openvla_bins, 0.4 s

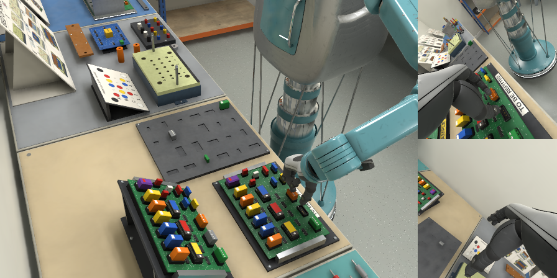R -66 -342 958, -1 75 67, -91 27 -32, 96, tips 15 -12 123, 21 106 124, 4 106 125. L 202 124 958, 1 78 62, 42 56 -71, 15, tips 15 -24 124, 16 -64 123, 7 -44 74. Base. Camera 780, 1 -74 -67

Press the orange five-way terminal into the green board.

128 128 128 128 128 128 255 128 128 128 128 128 128 128 128 128 126 117 120 129 128 129 62 128 128 128 127 123 129 128 128 128 128 128 128
